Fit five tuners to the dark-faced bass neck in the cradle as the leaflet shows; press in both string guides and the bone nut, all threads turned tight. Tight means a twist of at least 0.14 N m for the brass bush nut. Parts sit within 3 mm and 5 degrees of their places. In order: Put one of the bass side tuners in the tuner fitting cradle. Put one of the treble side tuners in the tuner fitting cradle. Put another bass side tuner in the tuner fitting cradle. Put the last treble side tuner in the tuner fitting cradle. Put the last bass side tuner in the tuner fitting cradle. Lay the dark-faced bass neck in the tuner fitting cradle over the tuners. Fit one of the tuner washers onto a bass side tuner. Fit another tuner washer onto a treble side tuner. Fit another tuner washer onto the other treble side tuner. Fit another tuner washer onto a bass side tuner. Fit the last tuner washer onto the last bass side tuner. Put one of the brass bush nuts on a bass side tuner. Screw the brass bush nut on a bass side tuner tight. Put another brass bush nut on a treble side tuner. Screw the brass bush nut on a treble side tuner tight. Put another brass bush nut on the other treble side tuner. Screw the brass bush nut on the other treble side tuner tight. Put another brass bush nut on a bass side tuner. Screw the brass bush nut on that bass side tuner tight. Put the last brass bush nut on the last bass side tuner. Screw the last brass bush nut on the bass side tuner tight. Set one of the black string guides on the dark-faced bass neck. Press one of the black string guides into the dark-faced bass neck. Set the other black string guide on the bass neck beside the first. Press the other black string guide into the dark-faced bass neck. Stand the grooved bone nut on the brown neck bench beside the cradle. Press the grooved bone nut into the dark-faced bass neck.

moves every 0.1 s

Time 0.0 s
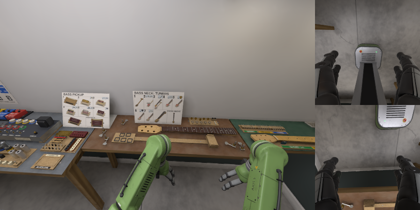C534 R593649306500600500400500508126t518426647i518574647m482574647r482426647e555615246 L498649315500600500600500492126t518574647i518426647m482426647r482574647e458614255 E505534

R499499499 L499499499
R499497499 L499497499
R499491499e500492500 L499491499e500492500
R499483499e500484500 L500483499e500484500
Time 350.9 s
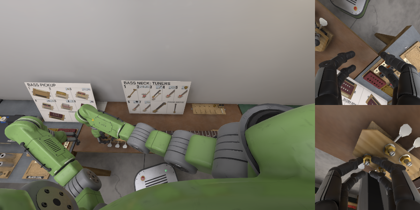C557 R420677304512598483582500557015t518484646i518516646m482510645r482490645e483609283 L374659288500600500422500437055t519536647i518464647m482464647r482535647e432617242 E484557

R501500499500507500500m500488495
R499500498500528500500t500512495i500482493r500508496
R496500498500547500500
R495500499500555500500
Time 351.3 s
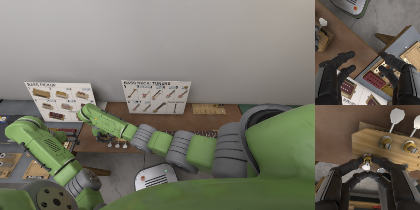C557 R418677303503598480599500515014t518485646i518515646m482506643r482494643e485612283 L374659288500600500422500437055t519536647i518464647m482464647r482535647e432617242 E484557

R495500500500556501500
R495500501500557501500
R495500502499557501500
R496500503499557501500
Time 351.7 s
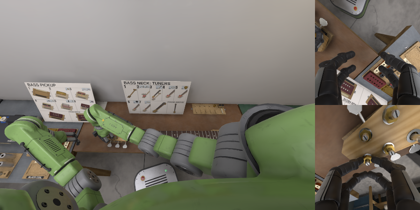C557 R415677304488598483584500445014t518485646i518515646m482506643r482494643e492619281 L374659288500600500422500437055t519536647i518464647m482464647r482535647e432617242 E484557

R496500504500557500500
R497500505500556500500
R498500506500556501500
R500500506500557501500
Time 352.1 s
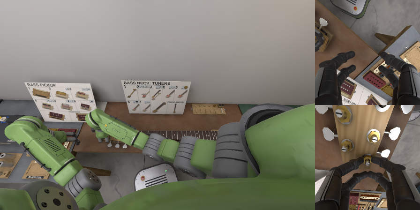C557 R413677307479598499506500400014t518485646i518515646m482506643r482494643e496624277 L374659288500600500422500437055t519536647i518464647m482464647r482535647e432617242 E484557

R501500506500557501500
R502500506500557501500
R504500506500556500500
R505500505500556500500
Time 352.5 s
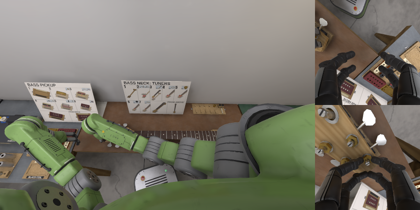C557 R414677310483598512438500421014t518485646i518515646m482506643r482494643e496625275 L374659289500600500422500437055t519536647i518464647m482464647r482535647e432617242 E484557

R506500504501557500500
R507500503501556500500
R507500502500556500500
R507500501500557500500
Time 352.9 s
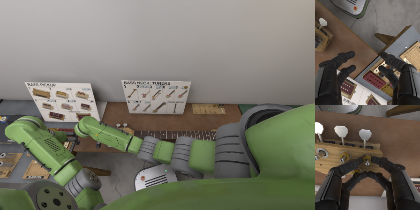C557 R417677311500598521400500502014t518485646i518515646m482506643r482494643e491622274 L374659289500600500422500437055t519536647i518464647m482464647r482535647e432617242 E484557

R507498500500550500500t500508497i500489496m500496498r500504498
R505494500501529500500t500502500i500498500m500499500r500501500
R502490501501503501500t500499500i500501500m500501500r500499500
R498488501500475501500i500501500m500502500r500499500
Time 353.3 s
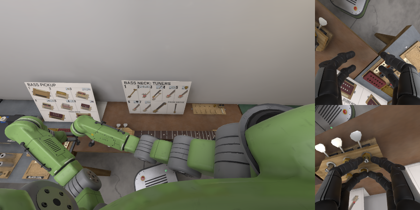C557 R419675311505598520405499530015t518484647i518515646m482507643r482493643e489619274 L374660288501600500422500437055t519536647i518464647m482464647r482535647e433617241 E484557

R497491500500454500500t500498499i500503500m500502500r500498500
R495494498500446500500t500497500i500504500m500508502r500492502
R495497497500444500500m500509502r500490502
R495499497501445500500m500509502r500491502
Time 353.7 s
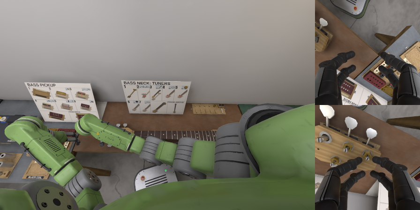C557 R415673311490598518412500453021t518481646i518519646m482515645r482485645e493623274 L374659288500600500422500437055t519536647i518464647m482464647r482535647e432617242 E484557

R495500496501445500500t500499500m500506502r500494502
R496500495500444500500i500501500
R498500494500444500500r500498501
R500499493500445500500
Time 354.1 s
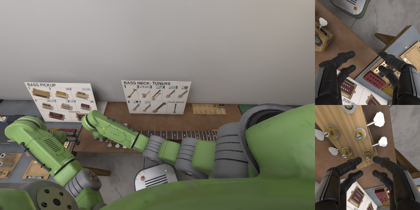C557 R413673308480598506474500404023t518481646i518520646m482519646r482481646e497624275 L374659288500600500422500437055t519536647i518464647m482464647r482535647e432617242 E484557

R501499493500445500500
R502499493500445500500
R502498493501445500500
R504499493500444500500
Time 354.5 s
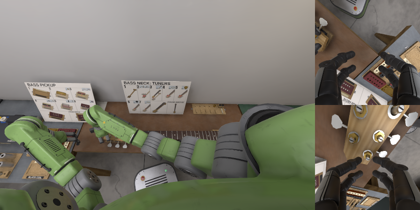C557 R414673305482598490552501414023t518481646i518520646m482519646r482481646e495621278 L374659288500600500422500437055t519536647i518464647m482464647r482535647e432617241 E484557

R506500494500444500500
R506499496500444500500
R507499497500444500500
R508499498500445500500e486485506
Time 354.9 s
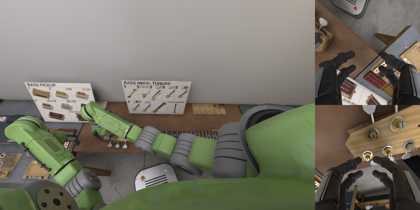C557 R416673304494598480595500469023t518481646i518520646m482519646r482481646e490615282 L374659288500600500422500437055t519536647i518464647m482464647r482535647e432617241 E484557

R508500498500444500500e485485504
R507502500500444500500e484484503
R506505501500451500500
R505508501500472500500
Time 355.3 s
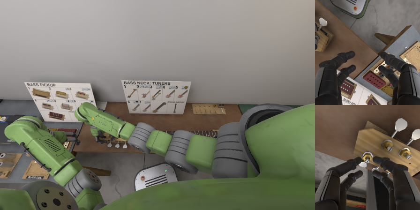C557 R419675304511598482586500550023t518481646i518520646m482519646r482481646e484609283 L374659288500600500422500437055t519536647i518464647m482464647r482535647e432617241 E484557

R503508500501491501500t501503500i500497500m500497500r500503500
R502505499t501504500i500495500m500495500r500504500
R502502499500500500500t500504500r500504500
R502500499500500500500t500499500i500495500m500496500r500504500
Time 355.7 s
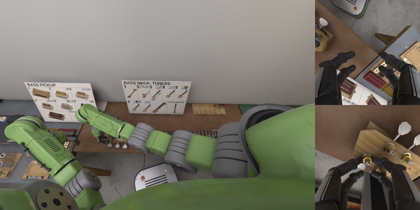C557 R419677304511598483585500553018t519483647i518517647m482515646r482484646e483609283 L374659288500600500422500437055t519536647i518464647m482464647r482535647e432617241 E484557

Rt500503498i500495498m500496498r500504498
Rt500508497i500490496m500491496r500509496
Rt500513495i500485493m500486493r500514493
R500500499500507500500t500511496i500487495m500490496r500510496
